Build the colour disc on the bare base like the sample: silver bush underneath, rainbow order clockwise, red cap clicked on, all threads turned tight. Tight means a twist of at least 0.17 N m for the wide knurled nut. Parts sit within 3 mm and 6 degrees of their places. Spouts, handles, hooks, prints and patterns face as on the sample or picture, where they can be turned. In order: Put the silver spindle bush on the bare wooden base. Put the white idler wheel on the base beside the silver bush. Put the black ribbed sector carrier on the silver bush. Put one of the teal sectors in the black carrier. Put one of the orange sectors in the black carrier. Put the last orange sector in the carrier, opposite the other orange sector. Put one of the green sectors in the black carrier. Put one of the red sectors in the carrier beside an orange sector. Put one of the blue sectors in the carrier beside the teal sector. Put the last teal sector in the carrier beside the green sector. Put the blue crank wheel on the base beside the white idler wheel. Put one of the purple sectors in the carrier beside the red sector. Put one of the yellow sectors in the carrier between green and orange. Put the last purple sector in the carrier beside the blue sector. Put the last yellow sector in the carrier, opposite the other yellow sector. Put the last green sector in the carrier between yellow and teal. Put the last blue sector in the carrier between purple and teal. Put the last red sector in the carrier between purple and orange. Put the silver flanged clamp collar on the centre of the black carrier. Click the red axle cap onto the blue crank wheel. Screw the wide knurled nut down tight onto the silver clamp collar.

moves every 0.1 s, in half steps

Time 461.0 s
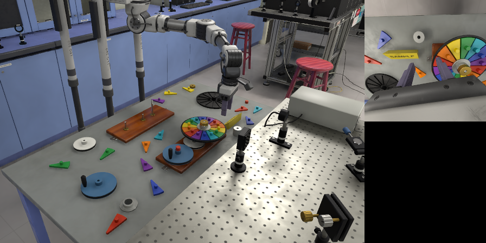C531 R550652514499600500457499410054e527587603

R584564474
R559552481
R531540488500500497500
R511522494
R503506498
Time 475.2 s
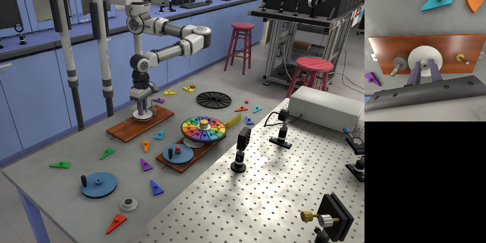C531 R456663530500600500457500410023e522594592

R500522500
R500516500
hold
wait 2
R500500500500500500510
hold
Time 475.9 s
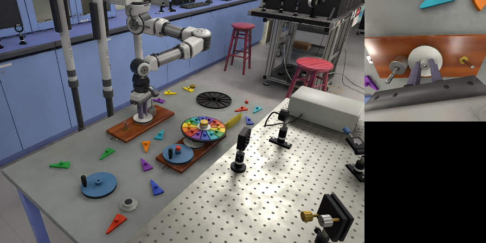C531 R456668530500600500457500410023e521597592

hold
hold
hold
hold
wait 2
R500478500500500500511e502480499
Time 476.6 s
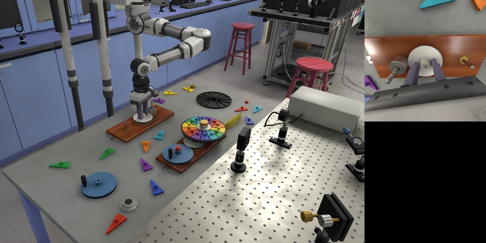C531 R456668530500600500457500410033e521597592

R502454499
R503424500
R507408505
R529422521
R557452539e530468563
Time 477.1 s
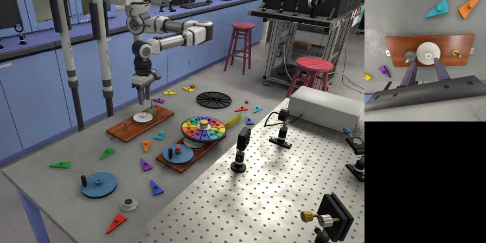C531 R461648532500600499457499410044e524587596

R583486557e537484596
R596510567e538500613
R601522573e531512623
R603520572e521504624
R603522572
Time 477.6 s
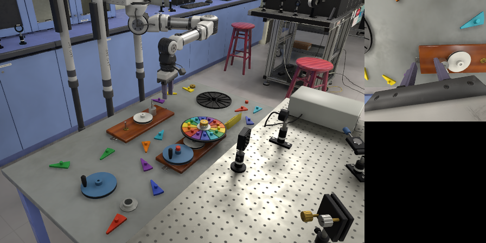C531 R487651551500600499457499410044e532587626

R603518569
R601522570e495504613
R603522572e489498608
R603520572e482498603
R603522572e477500594
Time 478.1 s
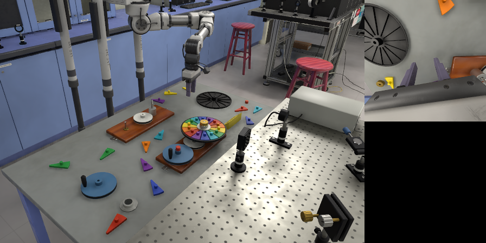C531 R514657570500600499457499410044e530588657

R601522570
R601522570
R600522569
R591526563e479504545
R566530545
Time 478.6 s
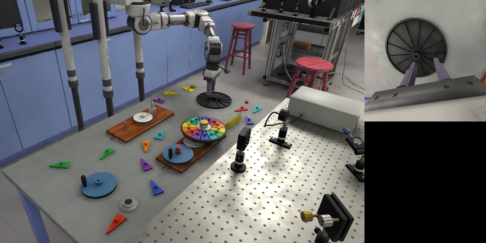C531 R540663588500600500457500410044e523589675

R539528527
R517516512
R505506503
hold
hold
hold
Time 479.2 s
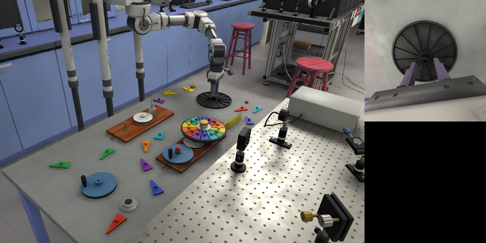C531 R543666590500600500457500410044e522591677

R500510500
R501520502
R503526500
R502526499
R500522500
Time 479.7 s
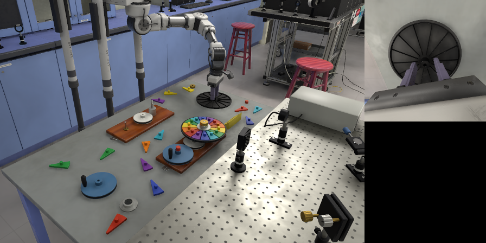C531 R543672590500600500457500410044e522594677

R498514501
R500506500
R500502500
hold
R500500500500500500476
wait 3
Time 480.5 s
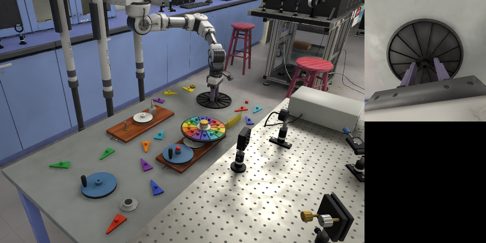C531 R543673590500600500457500410044e522595677

hold
hold
R500500500500500500497
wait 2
R496480498
R489458493e501472502
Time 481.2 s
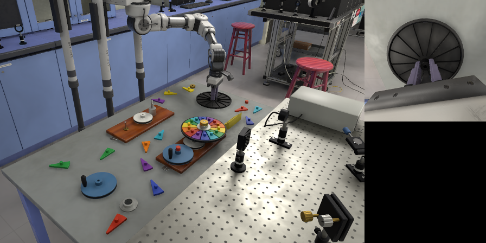C531 R543672590500600500457500410022e522595677

R465438479
R436430461
R415440447
R405456440500502500500e524480446
R398468435
